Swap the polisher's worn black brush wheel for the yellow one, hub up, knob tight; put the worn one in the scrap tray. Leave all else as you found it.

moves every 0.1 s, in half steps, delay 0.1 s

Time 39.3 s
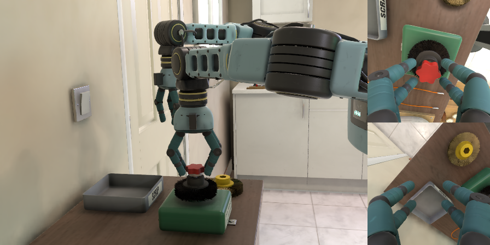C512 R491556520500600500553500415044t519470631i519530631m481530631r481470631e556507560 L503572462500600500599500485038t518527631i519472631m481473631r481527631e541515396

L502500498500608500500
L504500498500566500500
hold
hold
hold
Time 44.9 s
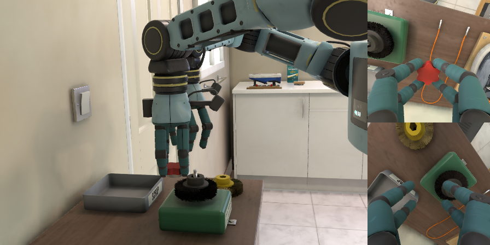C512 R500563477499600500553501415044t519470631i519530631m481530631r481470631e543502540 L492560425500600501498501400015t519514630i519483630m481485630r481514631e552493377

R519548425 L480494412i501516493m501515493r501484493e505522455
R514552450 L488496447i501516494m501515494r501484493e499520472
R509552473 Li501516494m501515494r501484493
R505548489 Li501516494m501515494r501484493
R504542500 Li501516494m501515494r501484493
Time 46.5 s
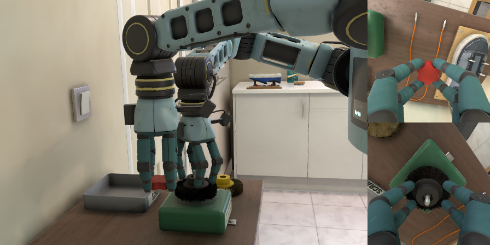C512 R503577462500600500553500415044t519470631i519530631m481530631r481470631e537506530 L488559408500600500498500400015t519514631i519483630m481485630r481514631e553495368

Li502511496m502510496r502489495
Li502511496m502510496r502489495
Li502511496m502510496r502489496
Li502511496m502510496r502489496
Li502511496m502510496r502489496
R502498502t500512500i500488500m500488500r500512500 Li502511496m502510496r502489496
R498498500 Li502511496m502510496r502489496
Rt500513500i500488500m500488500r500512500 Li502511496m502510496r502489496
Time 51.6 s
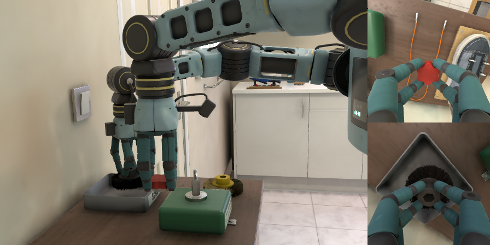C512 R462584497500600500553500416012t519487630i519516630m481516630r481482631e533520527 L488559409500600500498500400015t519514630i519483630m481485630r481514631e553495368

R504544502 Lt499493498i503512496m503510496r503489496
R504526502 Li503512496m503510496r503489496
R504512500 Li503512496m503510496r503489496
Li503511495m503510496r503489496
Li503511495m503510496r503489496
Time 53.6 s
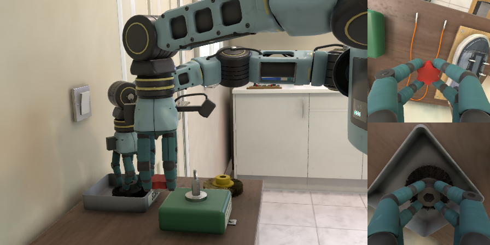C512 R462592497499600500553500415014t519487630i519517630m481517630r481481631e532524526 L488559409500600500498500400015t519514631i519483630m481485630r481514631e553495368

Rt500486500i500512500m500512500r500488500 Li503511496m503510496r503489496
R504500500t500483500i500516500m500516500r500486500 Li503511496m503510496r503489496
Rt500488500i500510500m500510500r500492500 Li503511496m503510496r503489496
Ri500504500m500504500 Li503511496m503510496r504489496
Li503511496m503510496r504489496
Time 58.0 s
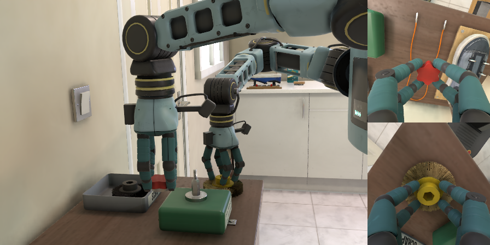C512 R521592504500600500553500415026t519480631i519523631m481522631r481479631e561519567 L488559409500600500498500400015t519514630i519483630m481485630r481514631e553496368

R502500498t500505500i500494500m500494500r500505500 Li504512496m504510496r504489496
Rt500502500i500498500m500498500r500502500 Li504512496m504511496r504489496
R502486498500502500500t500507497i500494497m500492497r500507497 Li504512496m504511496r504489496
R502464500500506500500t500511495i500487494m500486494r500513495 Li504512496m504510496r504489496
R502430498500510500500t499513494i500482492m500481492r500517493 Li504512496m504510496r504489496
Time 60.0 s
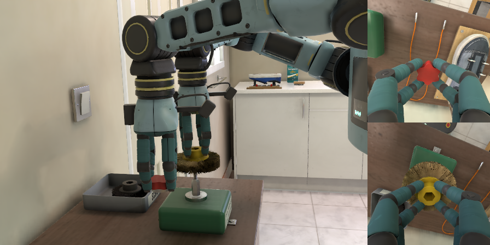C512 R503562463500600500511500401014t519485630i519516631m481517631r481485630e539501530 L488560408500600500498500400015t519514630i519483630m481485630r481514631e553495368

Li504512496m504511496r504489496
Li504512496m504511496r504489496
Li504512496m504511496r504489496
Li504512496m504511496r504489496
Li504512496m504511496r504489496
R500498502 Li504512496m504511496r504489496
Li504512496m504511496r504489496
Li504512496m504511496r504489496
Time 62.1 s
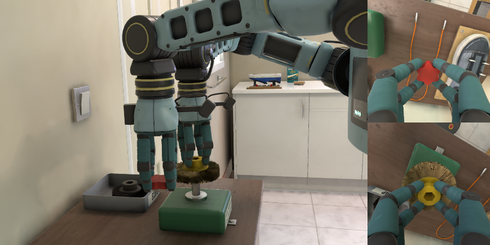C512 R503568463500600500521500402014t519485630i519516631m481517631r481485630e538504530 L488560408500600500498500400015t519514630i519483630m481485630r481514631e553495368

R504536502 Li504512496m504511496r504489496
R504536500 Li504512496m504511496r504489496
R504536500 Li504512496m504511496r504489496
R502532500t499510496i501483493m501482492r501514494 Li504512496m504511496r504489496
R502524502 Li504512496m504511496r504489496
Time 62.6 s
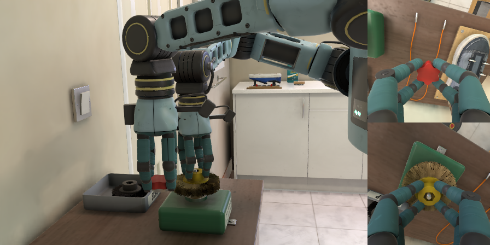C512 R502576463500600500522500402014t519485630i519516631m481517631r481485630e537507530 L488560408500600500498500400015t519514630i519483630m481485630r481514631e553495368

Li504512496m504511496r504489496
Li504512496m504511496r504489496
Li504512496m504511496r504489496
Li504512496m504511496r504489496
Li504512496m504511495r504489495
Rt499508497i501488495m501488495r501510496 Li504512496m504511495r504489495
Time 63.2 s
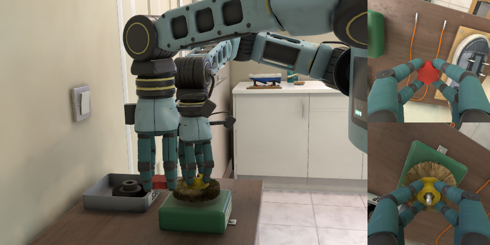C512 R503577463500600500522500402014t519485630i519516630m481517631r481485630e537508530 L488559408500600500498500400015t519514630i519483630m481485630r481514631e553495368

Rt500502499i500497499m500496499r500503499 Li504512496m504511496r504489496
R502502500t500499500i500501500m500501500r500499500 Li504512496m504511496r504489496
R502500500t500497500i500503500m500503500r500497500 Li504512496m504511496r504489496
R502494500t500494500i500505500m500505500r500495500 Li504512496m504511496r504489496
R502478502t500485500i500514500m500514500r500485500 Li504512496m504511496r504489496
R502456504t499487500m500511500 L504498504i504512496m503511496r504489496
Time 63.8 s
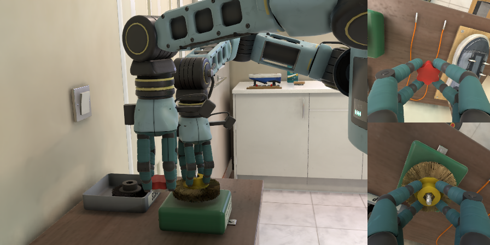C512 R502577463500600500522500402024t519480631i519520631m481521631r481481630e537507530 L488560408500600500498500400015t519514630i519483630m481485630r481514631e553495368

R501432510t499492500i500509500r500491500 L510500519i504512496m503511496r504489496
R499420522t500498500i500503500 L515502543i504512496m503511496r504489496
R490428555r500499500 L523504574i504512496m503511496r504489496
R484444588 L530506601i504512496m503511496r504489496
R477462617 L534508621i504512496m503511496r504489496
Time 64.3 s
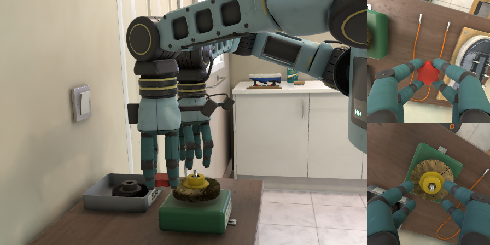C512 R502566465500600500522500402045t519469631i519530631m481531631r481470630e539504533 L489560413500600500498500400015t519514630i519483630m481485630r481514631e552495370

R475474630 L537508631i504512496m503511496r504489496
R474478636 L540510632i504512496m503511496r504489496
R473480634 L539512630i504513495m503512495r504488495
R473480634e544508563 L539514624i504513495m504513495r504487495
R473482632 L536518619t499492497i504514494m504513494r504486494
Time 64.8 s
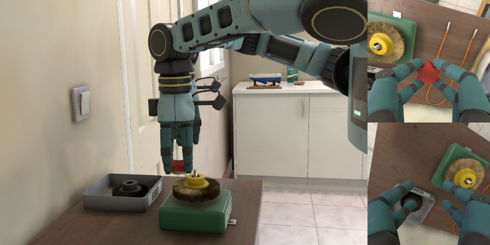C512 R496560492500600499522499402045t519469631i519530631m481531631r481470630e548505551 L496562439500600499498499400015t519514630i519483630m481485630r481514631e549494386

R473482630 L535522611t499491497i504515494m504514494r504485494
R476482624 L532526601t499492497i504513495m504512495r504487495
R480484603 L528528583t499493498i504511496m503510496r504489496
R487488578 L522526564i504511496m503510496r504489496
R493492545 L514518537i504511496m503510496r504489496
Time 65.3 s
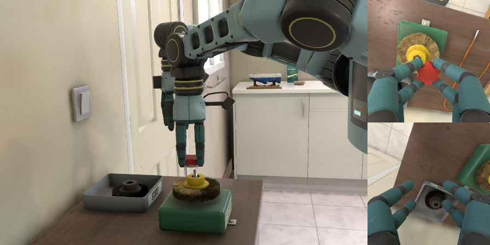C512 R491557514500600499522499402045t519469631i519530631m481531631r481470630e554507558 L501566458500600499498499400015t519514630i519483630m481485630r481514631e547497398

Li504511496m503510496r504489495
Li504511496m503510496r504489495
Li504511496m503510496r504489495
Li504511496m503510496r504489496
R502498500 Li504511496m503510496r504489496
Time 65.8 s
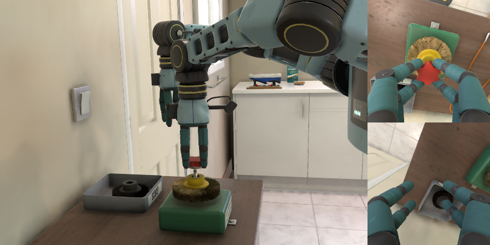C512 R490557519500600500522500402045t519469631i519530631m481531631r481470630e555508560 L503569463500600500498500400015t519514631i519483630m481485630r481514631e547498402

Li504511496m503510496r504489496
L502498498i504511496m503510496r504489496
L502498496i504511496m503510496r504489496
L501498494i504511496m504510496r504489496
Li504511496m504510496r504489496
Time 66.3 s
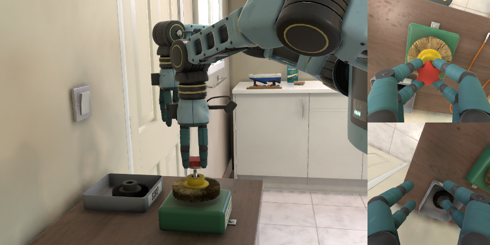C512 R490556520500600500522500402045t519469631i519530631m481531631r481470630e555508560 L503569463500600500498500400015t519514631i519483630m481485630r481514631e547498402

Li504511496m504510496r504489496
Li504511496m504510496r504489496
Li504511496m504510496r504489496
Li504511496m504510496r504489496
Li504511496m504510496r504489496
L504500498i504511496m504510496r504489496
L504502496i504511496m504510496r504489496
L504504496i504511496m504510496r504489496
L504508496t499493497i504511496m504510496r504489496
L504512498i504511496m504510496r504489496
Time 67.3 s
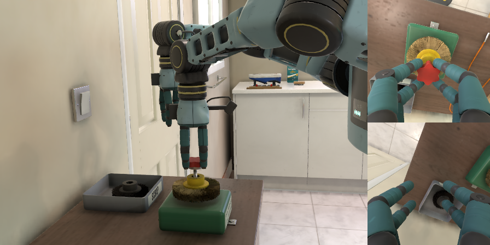C512 R490556520500600500522500402045t519469631i519530631m481531631r481470630e555508560 L503569463500600500498500400015t519514631i519483630m481485630r481514631e547498401

L504514498i504511496m504510496r504489496
L504514498i504511496m504510496r504489495
L502514498i504511496m504510496r504489495
L502514498i504511496m504510496r504489495
Li504511496m504510496r504489496
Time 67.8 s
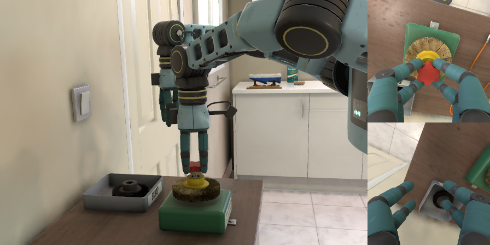C512 R490556520500600500522500402045t519469631i519530631m481531631r481470630e555508560 L503572462500600500498500400015t519514630i519483630m481485630r481514630e546499401

L504506498i504511496m504510496r504489496
Li504512496m504511496r504488496
Lt499492497i504514495m504513495r505486495
Lt499491497i505516494m504515494r505485494
Lt499490496i505517493m504516493r505484493
L504502498500502500500i505516493m504516493r505484493
L504502498500508500500i505516493m504516493r505484493
L504502498500518500500i505516494m504516494r505484494
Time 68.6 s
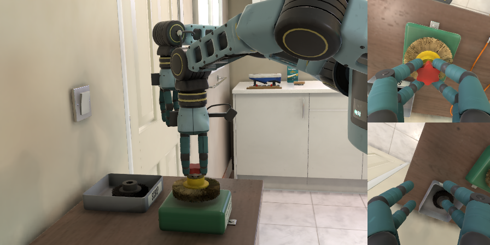C512 R490556520500600500522500402045t519469631i519530631m481531631r481470630e555508560 L503573462500600500497500400014t519513630i519483630m481485630r481513630e546500401

L504502498500530500500i505516494m504515494r505484494
L504502498500544500500i505516494m504515494r505484494
L504502498500564500500i505516494m504516493r505484493
L504502498500584500500i505516494m504516493r505484493
L504502498500610500500i505516494m504516493r505484493
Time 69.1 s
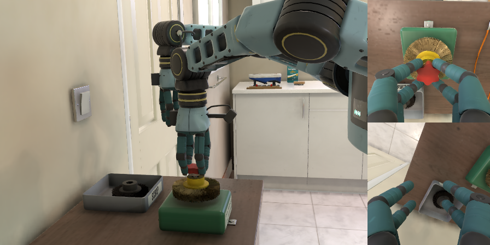C512 R490556520500600500522500402045t519469631i519530631m481531631r481470630e555508560 L502573463500600500472500404014t519513630i519483630m481485630r481513630e546501401

L506502497500630500500i505516494m504516493r505485493
L506502497500646500500i505516493m504516493r505484493
L506502497500652500500i505516494m504516493r505484493
L505502495500656500500i505516494m504516493r505484493
L505502495498656500500i505516494m504516493r505484493e494520497
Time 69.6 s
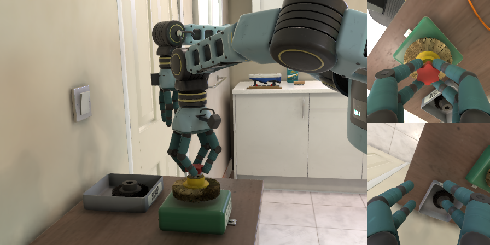C512 R490557520500600500522500402045t519469631i519530631m481531631r481470630e555508560 L502573463500600500409500458014t519513630i519483630m481485630r481513630e544504399

L505504495498656500500i505516494m504515493r505484493
L505502495498656500500i505516494m504515493r505484493
L505502495500656500500i505516494m504515494r505484494
L503502494500656500500i505516494m504515493r505484493
L503502494500656500500i505516494m504515494r505484493
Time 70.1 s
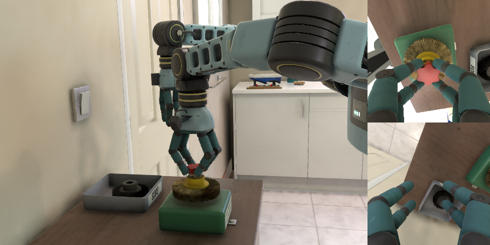C512 R490556520500600500522500402045t519469631i519530631m481531631r481470630e555508560 L503573463500600500423500564014t519514630i519484630m481486629r481514630e543509397

L503504494498656500500i505515494m504515494r505484493
L503504494498656500500i505515494m504515494r505484493
L503504494498656500500i505515494m504515494r505484493
L503502494498656500500i505515494m505515494r505484493
L502502496500656500500i505515494m505514494r505484493
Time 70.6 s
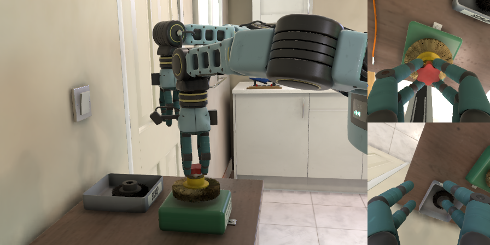C512 R490556520500600500522500402045t519469631i519530631m481531631r481470630e555508559 L503573463500600500503500600014t519514630i519484630m481486630r481513630e542512396

L501502494500656500500i505516494m505514493r505484493e496514500
L502502496500656500500i505516494m505514494r505484493
L502504496498656500500i505516494m505515494r505484493
L502504496498656500500i505516494m505514494r505484493
L502504496498658500500i505516494m505515494r505484494
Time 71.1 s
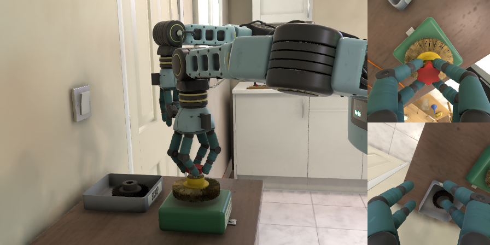C512 R490556520500600500522500402045t519469631i519530631m481531631r481470630e555508559 L503573463500600500587500550014t519514630i519484630m481486630r481513630e541514396

L502502496498658500500i505516494m505515494r505484494
L502502496498656500500i505516493m505515493r505484493
L502504496500648500500i505516494m505515493r505484493
L502504496500610500500i505516494m505515493r505484493
L502502496500568500500i505516494m505515493r505484493
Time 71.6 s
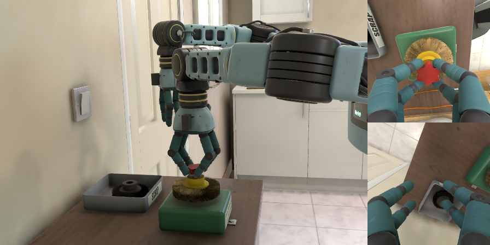C512 R490556520500600500522500402045t519469631i519530631m481531631r481470630e555508559 L503573463500600500589500454014t519513630i519483630m481486630r481513630e541517395

Li505516493m505515493r505484493
Li505516493m505515493r506484493
Li505516493m505515493r506484493
Li505516494m505515493r506484493
Lt499493497i503512495m503511495r503488495
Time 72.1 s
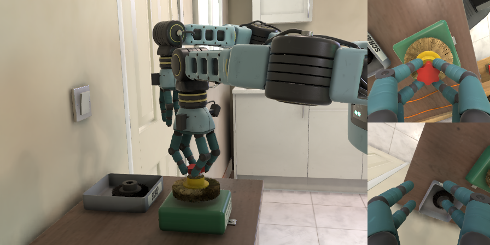C512 R490556520500600500522500402045t519469631i519530631m481531631r481470630e555508559 L503573463500600500577500436014t519513630i519483630m481486630r481513630e540517395

L504502498500496500500t500498500i501504499m501504499r501496499
L502500498500490500500t500501500i500499500m500499500r500501500
L502498498500476500500t500503500i500497500m500497500r500503500
L502498498500460500500t500505500i500496500m500496500r500505500
L502498498500426500500t499512500i500489500m500489500r500513500
L504498498500394502500t499513501i500487501m500487501r500515500e501488506
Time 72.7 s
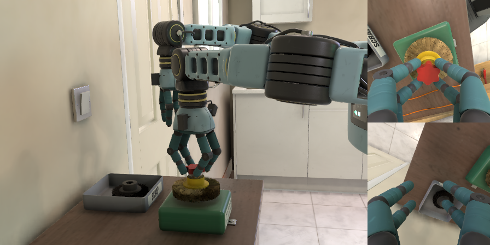C512 R490556520500600500522500402045t519469631i519530631m481531631r481470630e555508559 L503573463500600500585500447022t519518630i519479630m481482630r481517631e541517395

L504498498500368502500t499509501i500488501m500492501r500514500
L504498498500356502500t500502500i500499500m500497500r500504500
L504498498502352500500t500499500i500503500r500499500
L502498498502350500500m500501500r500497500
L502498498502350500500i500503500
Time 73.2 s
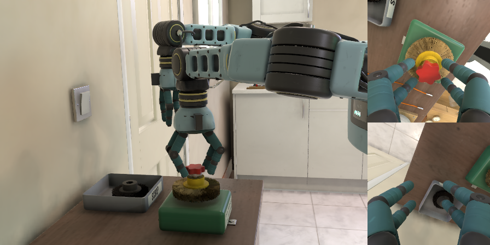C512 R490556520500600500522500402045t519469631i519530631m481531631r481470630e555508560 L503573463500600500595500530040t519527631i519471631m481472631r481529631e541515396

L502498496500348500500
L504498498500350500500e505484505
L504498498500350500500
L504500498500350502500
L504498498500348502500
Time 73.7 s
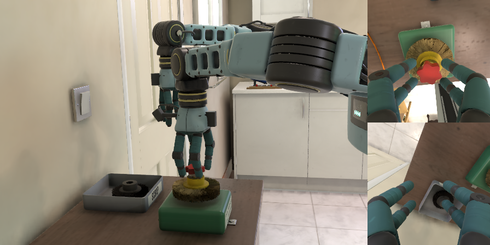C512 R490556520500600500522500402045t519469631i519530631m481531631r481470630e555508560 L503573462500600500528500596038t519527631i519473631m481473631r481528631e541513396

L504500498500348500500
L502498498502348500500
L502498498502350500500
L502500498500350500500
L504500498500350500500e507480509
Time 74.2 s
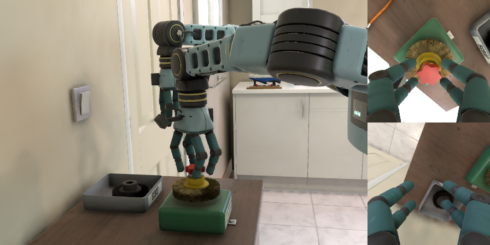C512 R490556520500600500522500402045t519469631i519530631m481531631r481470630e555508560 L503573462500600500434500575038t519527631i519473631m481473631r481528631e542510396

L504500498500350500500
L504498500500350502500
L504498498500348500500
L502498498500348500500
L502498498502348500500
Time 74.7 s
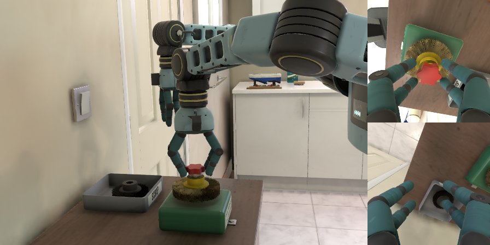C512 R490556520500600500522500402045t519469631i519530631m481531631r481470630e555508560 L503573462500600500401500486038t519527631i519473631m481473631r481528631e543506398

L502498498502350500500
L504498498502350500500
L504498498500350500500
L504500498500356500500
L502498498500394500500
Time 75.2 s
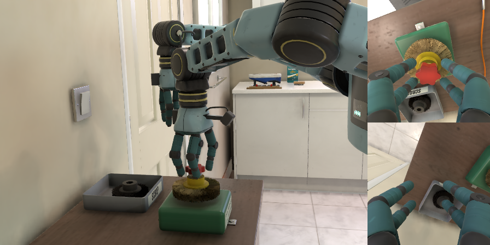C512 R490556520500600500522500402045t519469631i519530631m481531631r481470630e555508560 L503573462500600500457500410038t519527631i519473631m481473631r481528631e545502400

L502498498500436500500
L502498498
hold
hold
hold
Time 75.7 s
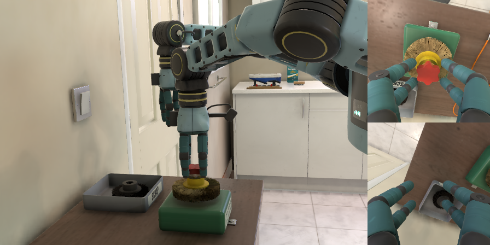C512 R490556520500600500522500402045t519469631i519530631m481531631r481470630e555508560 L503573462500600500493500400038t519527631i519473631m481473631r481528631e546500401

L504498498500504500500t500494500i500506500m500505500r500495500
L504498498500510500500t500488500i500512500m500511500r500489500
L502498498500524500500t500488500i500512500m500511500r500489500
L502500498500540500500t500495500i500505500m500506500r500490500e500504500
L502500498500574500500t500496500i500499500m500499500r500495500
L502500498500606502500t500497499i500504499m500504499r500497499
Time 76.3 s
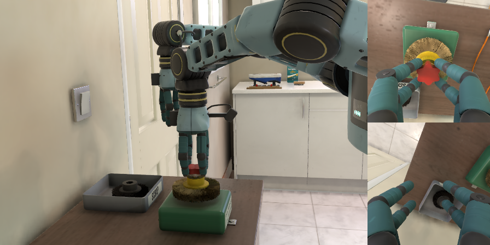C512 R490556520500600500522500402045t519469631i519530631m481531631r481470630e555508560 L503572463500600500484500401018t519516631i519482631m481481631r481518631e546501401

L504500498500632500500t500493497i500512496m500512496r500491496
L504500498500644500500t500489495i500518493m500518493r500485493
L504500498500648500500i500518492m500519492r500484493
L504498496500650500500i500516493m500517493
L504498496500650500500
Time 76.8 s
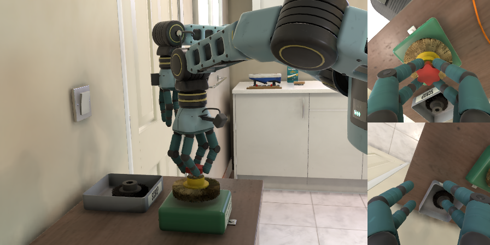C512 R490557520500600500522500402045t519469631i519530631m481531631r481470630e555508560 L503573463500600500413500451012t519513630i519485630m481483630r481515630e544505398

L504498496500652500500m500516494
L504498496500652502500
L504498496500652502500
L504498496500650502500
L504498496498650500500
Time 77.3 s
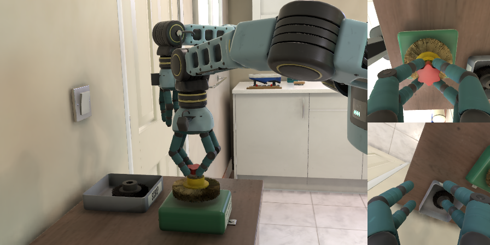C512 R490557520500600500522500402045t519469631i519530631m481531631r481470630e555508560 L503573463500600500407500538011t520513630i519486630m481484630r481515630e543508397

L504498496498650500500
L504498496498650500500e498510502
L504498496500652500500
L504498496500652500500
L504498496500652500500
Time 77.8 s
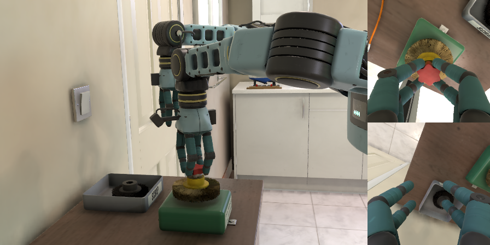C512 R490557520500600500522500402045t519469631i519530631m481531631r481470630e555508560 L503573463500600500480500598011t520513630i519486630m481484630r481515630e542511396

L504498496500650500500
L504498496500650502500
L504498496500650502500
L504498496500652500500
L504498496500652500500
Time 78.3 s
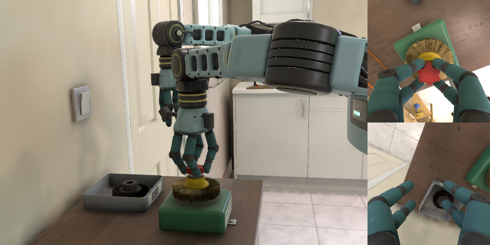C512 R490557520500600500522500402045t519469631i519530631m481531631r481470630e555508560 L503573463500600500571500570011t520513630i519486630m481485630r481515630e541514396

L504498496500652500500
L504498496500650500500
L504498496500650500500
L504498496500644500500
L504498496500608500500
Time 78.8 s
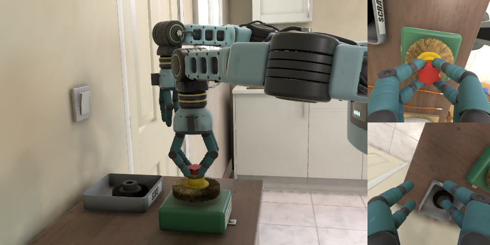C512 R490557520500600500522500402045t519469631i519530631m481531631r481470630e555508560 L503573463500600500598500479011t520513630i519486630m481484630r481515630e541517395

hold
hold
hold
hold
hold
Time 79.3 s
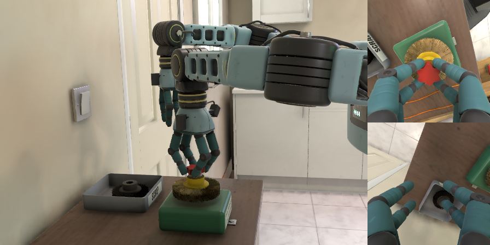C512 R490557520500600500522500402045t519469631i519530631m481531631r481470630e555508560 L503573463500600500577500436011t520513630i519486630m481484630r481515630e540518395

L504498496500496502500t499493498i501511496m501511496r501488496
L504498496500490502500t500498499i500504499m500504499r500496499
L504498496500476500500t500501500i500499500m500499500r500501500
L502498496500458500500t500503500i500497500m500497500r500503500
L502498496500424500500t500505500i500496500m500496500r500505500e503488506
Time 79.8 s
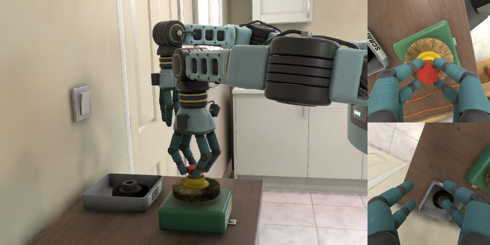C512 R490556520500600500522500402045t519469631i519530631m481531631r481470630e555508559 L503573463500600500581500441014t520514630i519484631m481482631r481516630e540518395

L502498496500390500500t499512501i500489500m500490500r500512500
L502498496500364500500t499514501i500488500m500490500r500513500
L502500496502352500500t499508501i500489500m500495500r500508501
L504500498502348500500i500495500r500502500
L504500500502346500500i500501500
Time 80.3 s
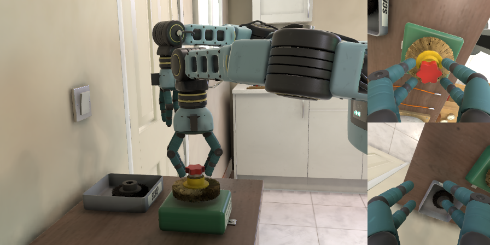C512 R490556519500600500522500402045t519469631i519530631m481531631r481470630e555508559 L502573462500600500599500511041t519528631i519471631m481472631r481528631e541515395

L504498500500346500500t500499500
L504498498500346500500r500499500
L504498498500346500500
L504498498500346500500
L502498498500346500500
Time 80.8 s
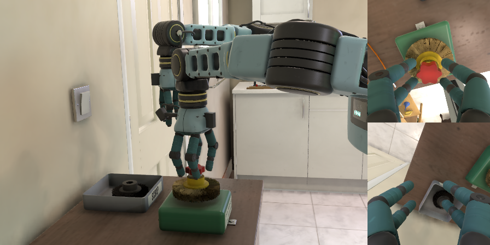C512 R490556520500600500522500402045t519469631i519530631m481531631r481470630e555508560 L503573462500600500543500590038t519527631i519473631m481473631r481527631e541514396

L502498498500346502500e505482507
L502498498500346502500
L504500498500346500500
L504498498502348500500
L504498498502348500500
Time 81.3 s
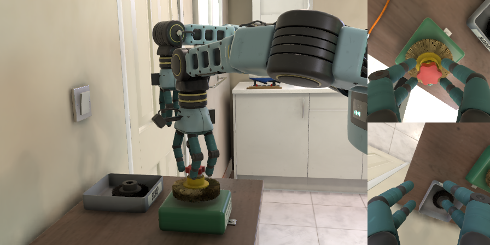C512 R490556520500600500522500402045t519469631i519530631m481531631r481470630e555508560 L503573462500600500438500579038t519527631i519473631m481473631r481527631e542510397

L502498498502346500500
L502498498500346500500e507480511
L502498498500346500500
L504500498500346500500
L504498498500346500500
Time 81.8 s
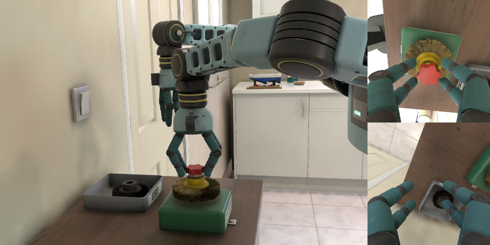C512 R490556520500600500522500402045t519469631i519530631m481531631r481470630e555508560 L503573462500600500400500500038t519527631i519473631m481473631r481527631e543507397

L504498498502346500500
L502498498502346500500
L502500498502346500500
L502500498500348500500
L504498498500354500500
